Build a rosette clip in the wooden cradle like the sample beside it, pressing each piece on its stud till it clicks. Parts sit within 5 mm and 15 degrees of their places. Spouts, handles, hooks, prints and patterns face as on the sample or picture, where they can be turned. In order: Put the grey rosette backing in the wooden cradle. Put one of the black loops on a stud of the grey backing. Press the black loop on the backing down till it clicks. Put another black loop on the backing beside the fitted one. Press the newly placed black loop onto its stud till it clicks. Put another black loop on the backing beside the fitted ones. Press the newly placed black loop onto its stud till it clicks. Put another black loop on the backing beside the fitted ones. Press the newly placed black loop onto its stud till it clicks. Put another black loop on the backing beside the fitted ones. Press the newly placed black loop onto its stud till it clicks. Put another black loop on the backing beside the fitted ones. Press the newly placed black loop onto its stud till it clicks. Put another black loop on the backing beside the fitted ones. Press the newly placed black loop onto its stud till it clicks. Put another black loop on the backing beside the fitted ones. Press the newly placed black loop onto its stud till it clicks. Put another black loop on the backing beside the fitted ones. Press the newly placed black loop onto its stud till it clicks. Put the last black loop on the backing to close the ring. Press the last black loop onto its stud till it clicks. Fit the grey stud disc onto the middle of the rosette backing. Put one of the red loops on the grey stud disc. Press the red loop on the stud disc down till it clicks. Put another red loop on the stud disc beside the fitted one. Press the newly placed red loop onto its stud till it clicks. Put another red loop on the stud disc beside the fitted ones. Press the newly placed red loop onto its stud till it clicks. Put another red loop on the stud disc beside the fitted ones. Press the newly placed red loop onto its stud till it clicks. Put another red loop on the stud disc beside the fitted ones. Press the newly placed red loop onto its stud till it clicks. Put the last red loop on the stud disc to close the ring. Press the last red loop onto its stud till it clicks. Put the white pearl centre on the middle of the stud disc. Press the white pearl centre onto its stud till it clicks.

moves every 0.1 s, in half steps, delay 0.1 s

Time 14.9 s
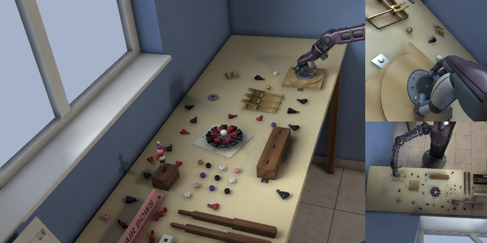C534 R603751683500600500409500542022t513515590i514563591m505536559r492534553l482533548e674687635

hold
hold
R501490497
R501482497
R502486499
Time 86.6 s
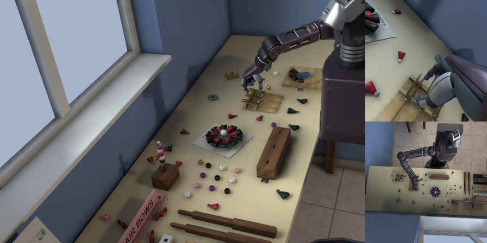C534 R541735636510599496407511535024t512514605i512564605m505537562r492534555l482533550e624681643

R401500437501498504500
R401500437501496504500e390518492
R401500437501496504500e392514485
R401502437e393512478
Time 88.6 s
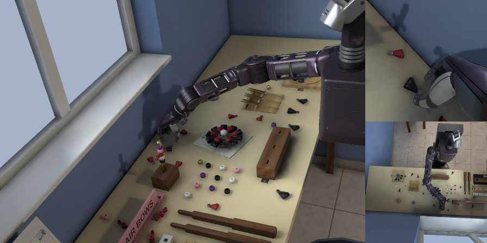C534 R460746586500600500404500528024t512514605i512564605m505537562r492534555l482533550e545695604

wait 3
R504500499
hold
hold
R501498497
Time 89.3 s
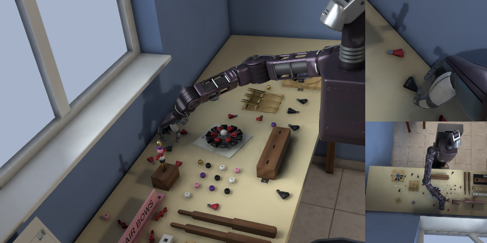C534 R460746586500600500404500528024t512514605i512564605m505537562r492534555l482533550e546695605

hold
R500500496t500505500i500495500
R491510486501500504500
R483522478502500506500i500495500
R486530480t500505500i500495500
R494528489t500505500i500495500
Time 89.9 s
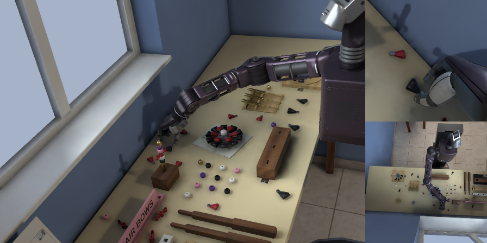C534 R459748585498600501404498528017t512519605i513560605m505537562r492534555l482533550e545697602

R501520497t500505500i500495500
R502512499t500505500i500495500
Rt500505500i500495500
Ri501495500
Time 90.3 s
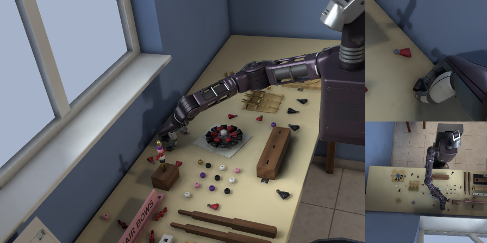C534 R458753583498600501404498528010t513523605i513555605m505537562r492534555l482533550e544699600

Rt500504499i500497499
Rm500500498r500500498l500500499
hold
Rm500500498l500500498
hold
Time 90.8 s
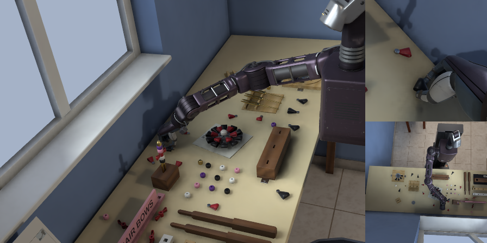C534 R458753584498600501404498528008t512525605i513554605m505537561r492534554l482533549e544699600

R501488497
R501472497
R509452501
R523438504500498500500
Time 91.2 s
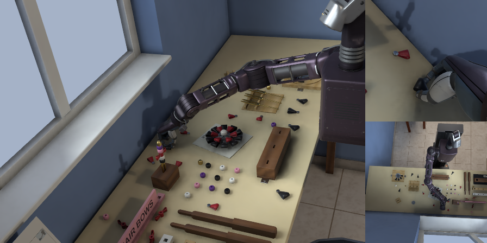C534 R458750583498600501404497528008t512525605i513554605m505537560r492534553l482533548e544698601

R549438511e528468562
R575448517499498498500e544472577
R594464522499498498500e560482584
R601476524499496496500e566490580
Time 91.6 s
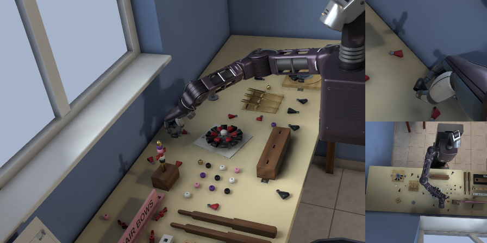C534 R468739586498600501404498527008t512525605i513554605m505537560r492534553l482533548e550693611

R605482524e571492574
R605486523499496496500e572490567
R595488520e567476558
R579490517e556472545
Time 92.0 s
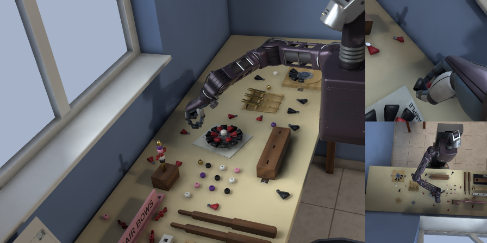C534 R488736591498600500403499525008t512525605i513554605m505537560r492534553l482533548e563691626

R553492510499498498500
R527498503
hold
R499500498501500497500
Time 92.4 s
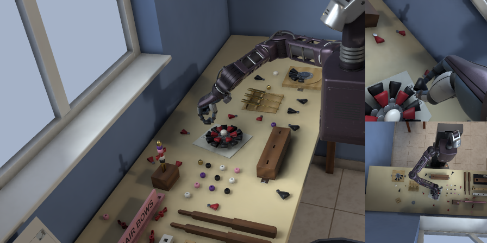C534 R497735593499600500403499524008t512525605i513554605m505537560r492534553l482533548e571687633

hold
hold
B500499500
B498496501
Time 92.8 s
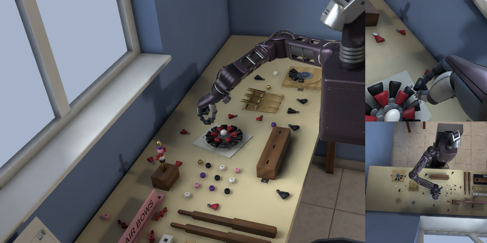C534 R496735593500600500403500524008t512525605i513554605m505537560r492534553l482533548e571687632

B495491503
B490484506
B487477509
B483470512
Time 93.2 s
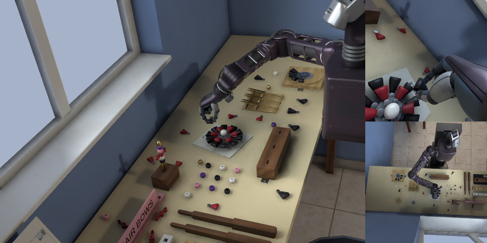C534 R499735595500600500403500522008t512525605i513554605m505537560r492534553l482533548e573687634

B480464514
B476458516
B474452518
B472448519
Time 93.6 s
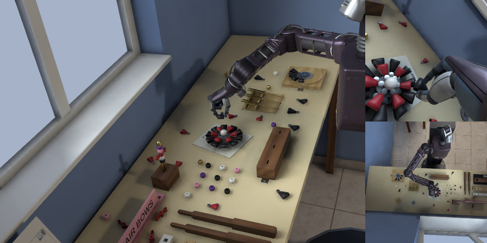C534 R511735601500600500402500518008t512525605i513554605m505537560r492534553l482533548e582687643

B469444521
B467440523
B466438524
B465436524
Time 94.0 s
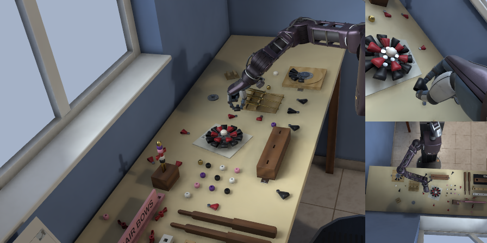C534 R527735612500600500401500512008t512525605i513554605m505537560r492534553l482533548e595687657

B464434525
B464433525
Rt501503499m500500499r499500499 B464433526
B464434525
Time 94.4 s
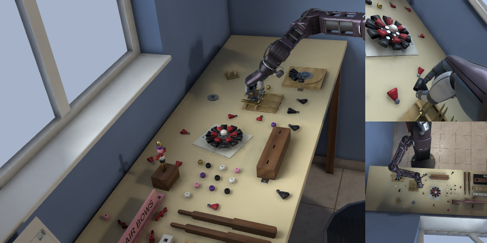C534 R545735625500600500400500505008t512525605i513554605m505537560r492534553l482533548e609687675

B465436525
B466438523
B468442522
B470446521
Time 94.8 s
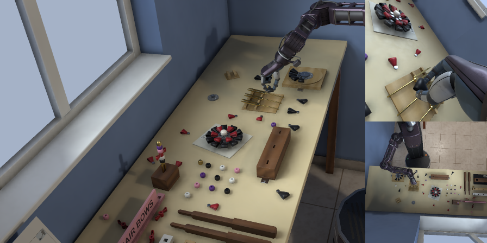C534 R561735639500600500400500498008t513525605i513554605m506537559r491534553l482533548e622687693

B473450519
B475455517
B478460515
B481467513
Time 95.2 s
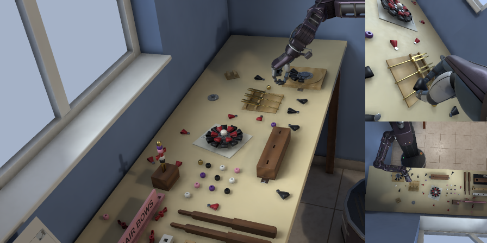C534 R573735650500600500400500493008t513525605i513554605m506537559r491534553l482533548e631687708

R500500496 B484472511
B488479508
B492486505
B496493503
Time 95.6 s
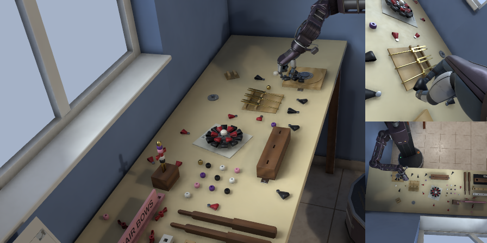C534 R579734656500600500400500490008t513525605i513554605m506537559r491534553l482533548e636687717

hold
hold
hold
hold
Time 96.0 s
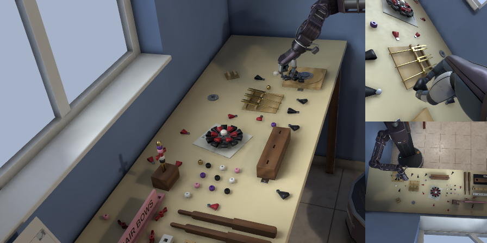C534 R580735657500600500401500490008t513525605i513554605m506537559r491534553l482533548e636687718

R523504511500498500500
R544510522500496500500
R571516535500494500500
R585518543500492500500
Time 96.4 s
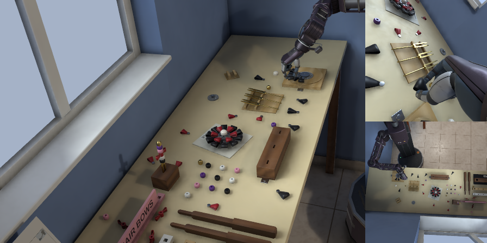C534 R585736660500600500401500488008t513525605i513554605m506537559r491534553l482533548e639688721

R592522546500492500500
R590526545500492500500
R571530535500494500500
R547532523499494498500
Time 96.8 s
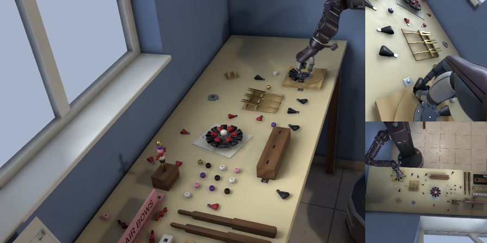C534 R602741669499600500401499483008t513525605i513554605m506537559r491534553l482533548e652690733

R525522510
R510510503
hold
hold
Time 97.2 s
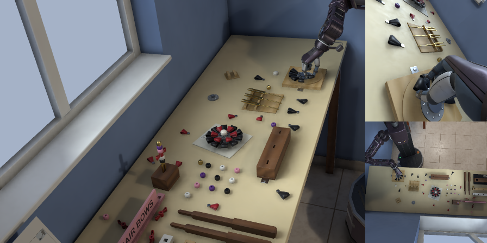C534 R606744671500600500402500481008t513525605i513554605m506537559r491534553l482533548e659691737

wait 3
R498500494
hold
Rt499502499
hold
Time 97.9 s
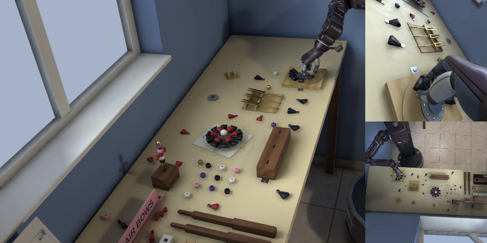C534 R606744671500600500402500481008t513525605i513554605m506537559r491534553l482533548e658691736

hold
R500506500
R500514500501502502500e499502498
R500516500
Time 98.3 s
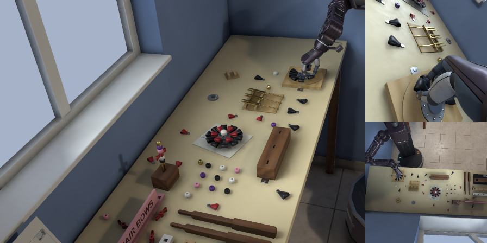C534 R606745671500600500402500481008t512525604i513554605m506537559r491534553l482533548e658691736

R499512498
R501508497
R501506497
hold
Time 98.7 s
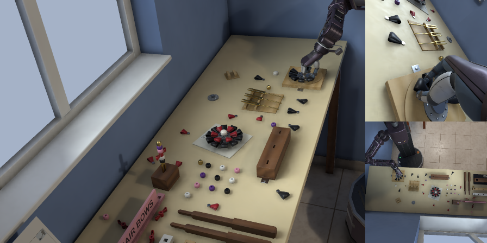C534 R606747671499600500402499482008t512525604i513554605m506537559r491534553l482533548e658692736

hold
Rt501503500
hold
hold
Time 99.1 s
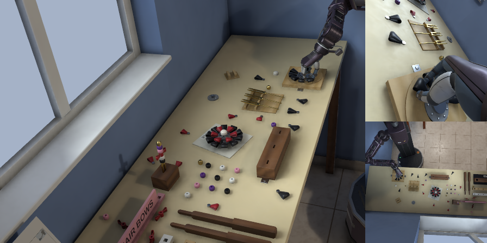C534 R606748671499600500402499482008t512525604i513553605m506537559r491534553l482533548e658692736

Rt500501500i500499500
Rt500500499i500499500
Rt500498500i500502500
Rt500496500i500504500
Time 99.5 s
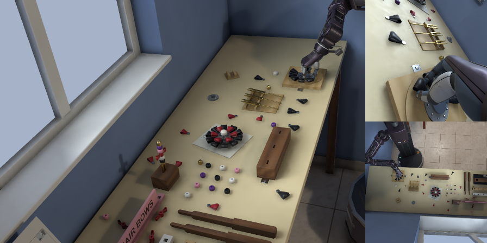C534 R606748671499600500402499482008t512524605i513554605m506537559r491534553l482533548e658692736

Rt500495500i500505500
Rt500496500
Ri500505500
Ri500505500
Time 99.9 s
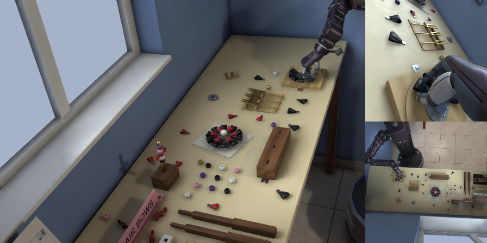C534 R606748671499600500402499482014t512520604i513556605m506537559r491534553l482533548e658692736

Ri499506500
hold
R500498494i499506501
R501498485i499507501
R502498478
R503496473
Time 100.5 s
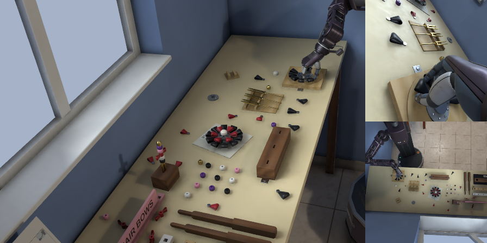C534 R606748669499600500402499482016t512519604i512559605m506537559r491534553l482533548e657692736

R503488480
R502476493i500499500
R504472516502500493500i501497500m500500502r500500502l500500501
R508474540503500484500
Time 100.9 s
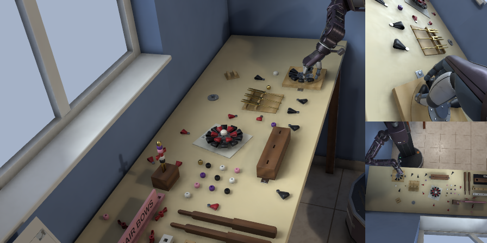C534 R606745667500600500402500482018t512519604i512563605m506537559r491534553l482533548e655693734

R513486551504500477500t501500500m500500503
R510498550505500473500i500499500r500500501l501500501
R508510533504500477500r500500501l501500501
R504520516503500486500l501500501
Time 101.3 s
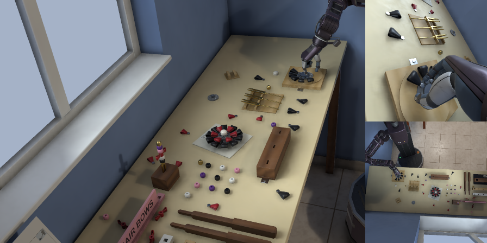C534 R609743676515599502403515482017t512519604i513561605m506537562r491534555l482533549e659688738

R501526504l500500501
R499528498t500499500
R499526498
R502532499
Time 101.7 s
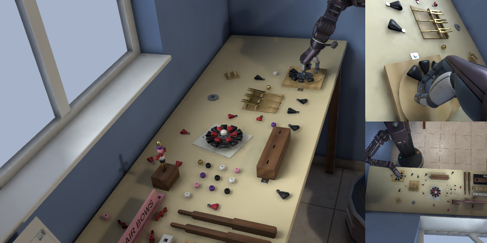C534 R609746677518598503403518482016t512519604i513558605m506537562r491534555l482533550e659688737

R504532499e497506497
R506530500i499505502
Ri499508503
Ri499510503
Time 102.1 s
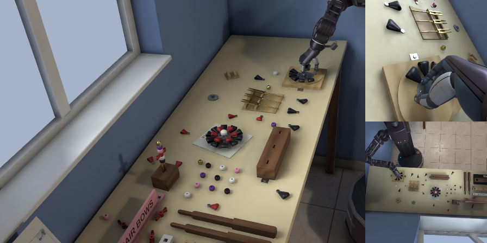C534 R608747677516599503403516482014t512518604i513553603m506537562r491534555l482533550e659688737

Ri499512503
R509524501t500496500i499518503
R511498500i500520503
R509470496i500521503
R495452476502496499500i500520501
R478444448501492502500i500502500
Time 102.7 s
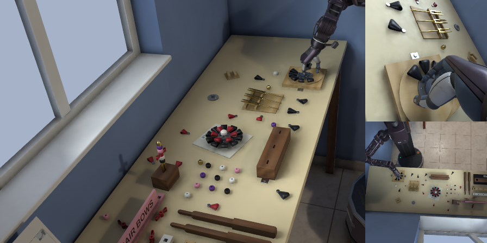C534 R609745678518598503403518482025t512515604i513569606m506537562r491534555l482533550e659687738

R468456420500488504500i499492499
R460470404498486505500i499489499e421486444
R456484395498486507500i500493499e414478432
R454490395498486507500e421486427
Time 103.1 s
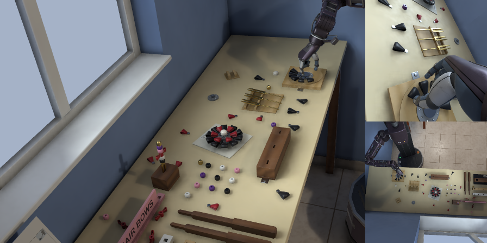C534 R605737667516599504404516477026t512514604i512569606m506537562r491534555l482533550e648685731

R456494395498486507500e428496422
R456496395496486508500
R456500395496486508500
R455500393496486508500
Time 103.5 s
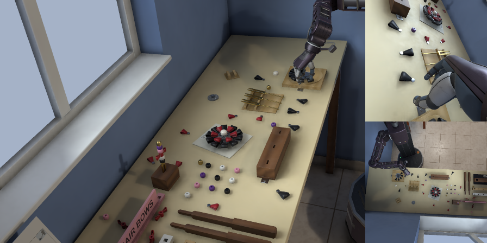C534 R595735645511599504407511466024t512514604i513565605m506537562r491534555l482533550e633683715

R455502393498486507500
R455504393496488508500e460508406
R457508397496488508500e469506411
R458514398496486508500e476518408
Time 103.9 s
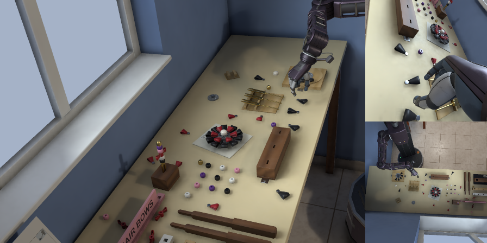C534 R585736624506600503410507458024t512514604i513565605m506537562r491534555l482533550e624685698

R458524398496486508500e482530406
R460532404496486508500e489534408
R471544428496488506500
R483546455498492505500
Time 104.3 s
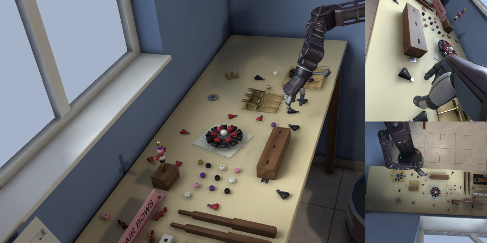C534 R578739607503600501413503451024t512514604i513565605m506537562r491534555l482533550e620689679

R493534481497496503500
hold
hold
R502500499
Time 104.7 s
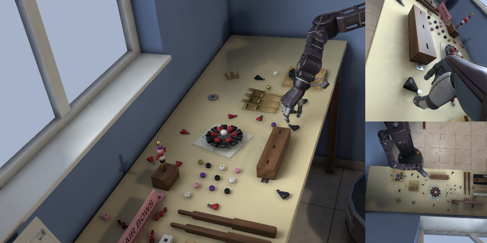C534 R574746599500600500416500446024t512514604i513565605m506537562r491534555l482533550e621694673

hold
R504506492501500502500t500504500i500496500
R506518481500498504500
R506528476498498505500i500496500
